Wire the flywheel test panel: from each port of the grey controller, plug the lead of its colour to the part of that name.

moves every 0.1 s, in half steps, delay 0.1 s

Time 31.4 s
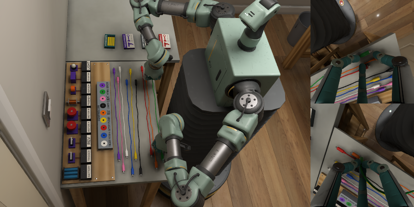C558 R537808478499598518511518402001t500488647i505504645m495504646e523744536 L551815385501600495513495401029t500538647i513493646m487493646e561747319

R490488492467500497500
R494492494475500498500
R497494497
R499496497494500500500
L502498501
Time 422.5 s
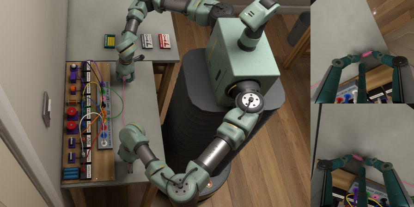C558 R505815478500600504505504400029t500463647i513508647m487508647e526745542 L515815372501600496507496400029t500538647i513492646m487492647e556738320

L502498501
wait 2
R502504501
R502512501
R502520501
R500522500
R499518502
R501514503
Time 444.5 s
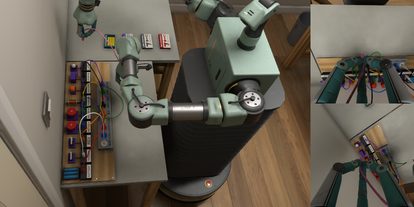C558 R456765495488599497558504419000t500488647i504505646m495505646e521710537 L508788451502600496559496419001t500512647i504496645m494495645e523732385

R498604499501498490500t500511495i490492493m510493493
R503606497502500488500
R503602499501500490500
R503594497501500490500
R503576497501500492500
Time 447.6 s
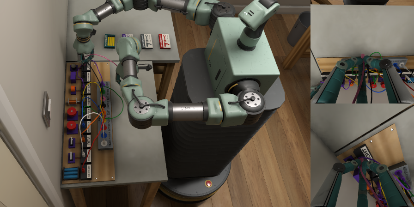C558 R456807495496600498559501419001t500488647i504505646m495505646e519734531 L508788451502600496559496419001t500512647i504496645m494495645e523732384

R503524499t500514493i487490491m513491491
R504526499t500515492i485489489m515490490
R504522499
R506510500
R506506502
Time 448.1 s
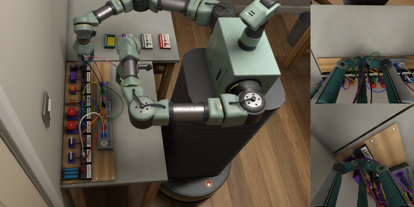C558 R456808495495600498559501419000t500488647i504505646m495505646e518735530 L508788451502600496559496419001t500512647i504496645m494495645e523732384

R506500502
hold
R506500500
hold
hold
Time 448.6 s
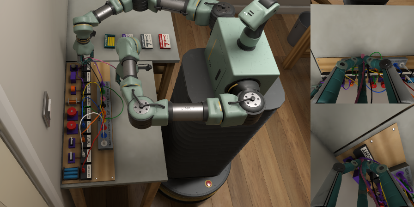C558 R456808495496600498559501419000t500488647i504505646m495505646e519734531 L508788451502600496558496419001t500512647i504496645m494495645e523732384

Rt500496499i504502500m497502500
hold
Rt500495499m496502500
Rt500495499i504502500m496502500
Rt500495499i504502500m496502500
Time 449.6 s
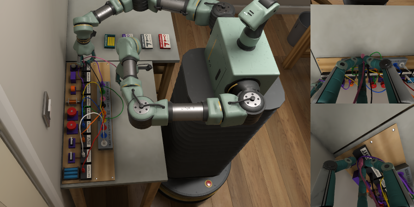C558 R456809495496600498559501419025t500471646i513509645m485509645e519735531 L508788451502600496558496419001t500512647i504496645m494495645e523732384

Rt500491501i505502500m495502500
Ri506502501m494503501
Rt500497500i506503501m494504501
Ri506503501m494504501
R503494499i506503501m494504501
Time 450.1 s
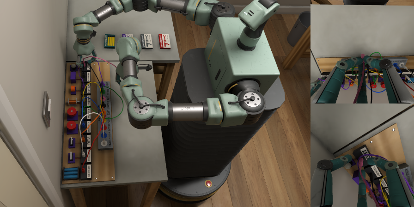C558 R456809495496600498559501419042t500463647i521512646m477513646e519735531 L508788451502600496558496419001t500512647i504496645m494495645e523732384

R502490501i506503501m494503501
R501486503i506504500m494503500
R501484504i506504500m494503500
R501484504i506504500m494503500
R501484504i506504500m494504500
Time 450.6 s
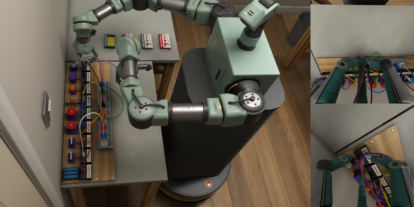C558 R456807496496600498559501419056t500463646i530517646m469518646e519733531 L508788451502600496558496419001t500512647i504496645m494495645e523732384

R501484504i506503500
R501484503
R501484503
R501484503
R501484504
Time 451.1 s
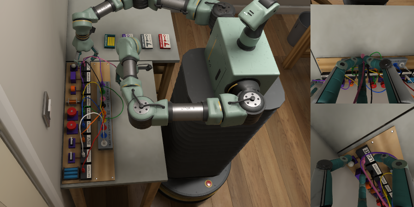C558 R455804497496600498559501419063t500463646i535520646m465521646e519732532 L508788451502600496558496419001t500512647i504496645m494495645e523732384

R501484504
R501484504501500498500
R501484503
R499484502
R499484502
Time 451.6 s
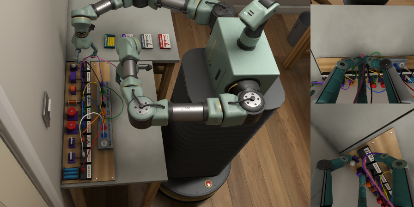C558 R454801498497600499559501419063t500463646i535520646m465521646e518730532 L508788451502600496558496419001t500512647i504496645m494495645e523732384

R501486503
R501486503
R503484503
R501484503
R501484504
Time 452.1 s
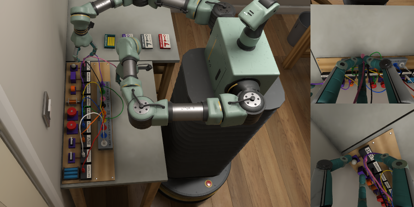C558 R454798499497600499559501419063t500463646i535520646m465521646e518728532 L508788451502600496558496419001t500512647i504496645m494495645e523732384

R501484504
R501484504
R501484503
R501486503
R501486503
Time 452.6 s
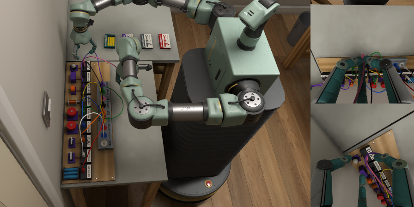C558 R453796500497600499559501419063t500463646i535520646m465521646e518727532 L508788451502600496558496419001t500512647i504496645m494495645e523732384

R501486504501500498500
R501484504
R501486503
hold
hold
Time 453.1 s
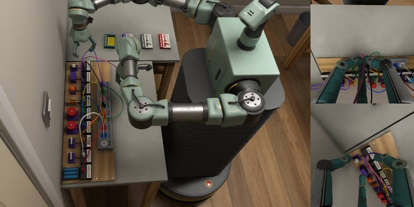C558 R453793501498600499559500419063t500463646i535520646m465521646e518725532 L508788451502600496558496419001t500512647i504496645m494495645e523732384

hold
R503484497501500503500t500492500i504502500m496502500 L506496500499500502500
R503468497501500504500t500489500i507504500m493504500
R504440499500500506500 L496498501
R506418500499500510500t500495500 L477502499
R504392499498500512500i502501500 L446508498
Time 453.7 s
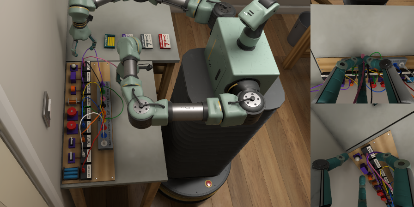C558 R453787501495600499559502419079t500453646i541524646m459524646e519721535 L508788451501600495559496419001t500512647i504496645m494495645e523732385

R507380498499500515500 L421512496499500502500
R511378498500502513500 L405518495
R520386496499504510500 L405522493
R543408498499510504500 L420524494
R566432499498514499500 L439526494
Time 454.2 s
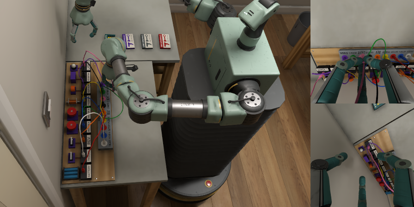C558 R456761501485599498556507418081t500451646i542524646m458525646e524707541 L488793450501600495559495419001t500512647i504496645m494495645e523731392

R593462500499520489500 L461522495
R611484498500524483500 L478516497
R621504497500528481500
R623518498500528483500
R623532500501528485500
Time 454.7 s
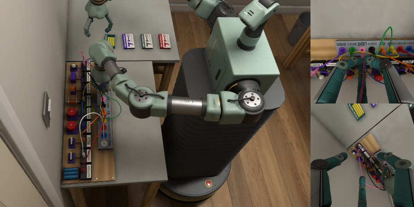C558 R476757501494600499542502409081t500451646i542524646m458525646e531706552 L482796450501600495559496419001t500512647i504496645m494495645e523733395

R623540500501526490500
R621546499500526494500
R619550498499526496500
R614552499499526496500
R608552499502524494500
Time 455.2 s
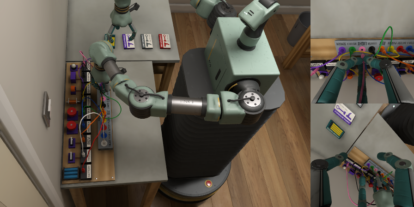C558 R503767502499600500523500403081t500451646i542524646m458525646e539714563 L482796450500600495559496419001t500512647i504496645m494495645e523733395

R589552499501520496500
R568548498501516498500
R541540497500510500500
R522528497
R510514497
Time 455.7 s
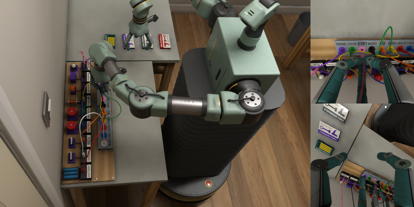C558 R519779502501600501510501401081t500451646i542524646m458525646e543721567 L482796450500600495559496419001t500512647i504496645m494495645e523733395

R505504498499500502500
hold
R503498499
hold
hold
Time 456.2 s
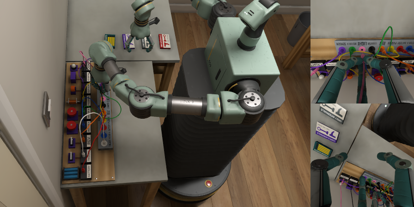C558 R519780502500600500510500401081t500451646i542524646m458525646e544721567 L482796450500600495559496419001t500512647i504496645m494495645e523733395

hold
hold
R501498498
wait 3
Rt500510500i494496500m506496500
Ri497498502m503498502
Rt500509500i497498502m503498502
Ri497498502m503498502
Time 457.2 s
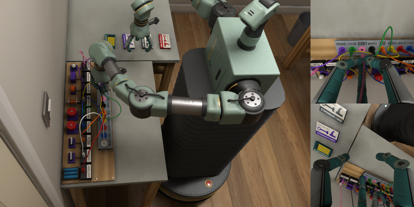C558 R519780502500600500510500400071t500460647i539522647m461523647e543721567 L482796450500600495559496419001t500512647i504496645m494495645e523733395

Rm504498501
Ri496498501m504497501
Ri495497501m505497501
Ri495497500m505497500
Ri494497500m506497500
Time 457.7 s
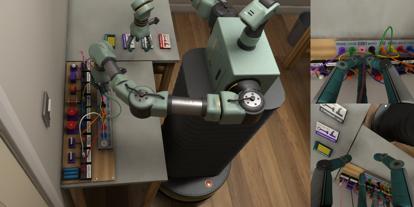C558 R519780502500600500510500401060t500462647i533519649m467519649e543721567 L482796450500600495559496419001t500512647i504496645m494495645e523733395

Ri494497500m506497500
Ri494497500m506497500
Ri494497499m506497499
Ri494496499m506496499
Ri494496499m506496499 L503498499501500498500
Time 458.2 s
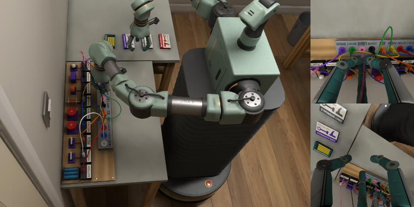C558 R519780502500600500510500401048t500462647i525515649m475515649e543721567 L482796450500600495559496419001t500512647i504496645m494495645e523733395

Ri495497499m506497499 L501504498501500492500
Ri494497499m506497499 L499512497501500485500
Ri494497499m506497499 L497518497501500477500
Ri495497499m505497499 L496522499503500473500
Ri496497499 L498522499503500480500
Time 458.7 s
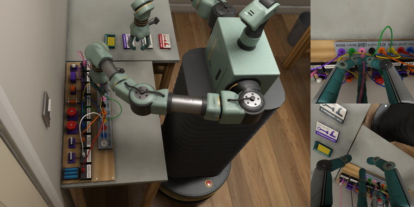C558 R519780502500600501510501401035t500462647i517510647m484510647e543721567 L481799450511599496558490419001t500512647i504496645m494495645e524734403

L503524499502500488500
Rm501499500 L503522497
L504520495
L503516497
L501510498
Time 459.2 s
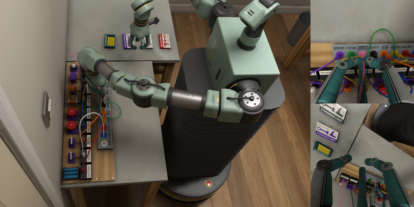C558 R519780502500600501510501401030t500463647i514508647m486508647e543721567 L481805450518598497557487419001t500512647i504496645m494495645e525737408

L499506497
L499504497
L501502496501500503500
L503502497
hold
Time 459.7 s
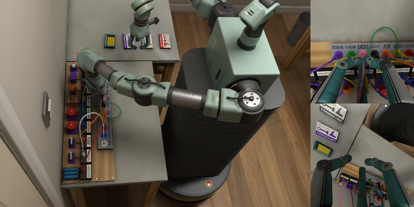C558 R519780502500600500510500401030t500463647i514508647m486508647e543721567 L479806450518598497557487419001t500512647i504496645m494495645e526737410

L505502498499500502500
hold
hold
hold
L508500496500500506500
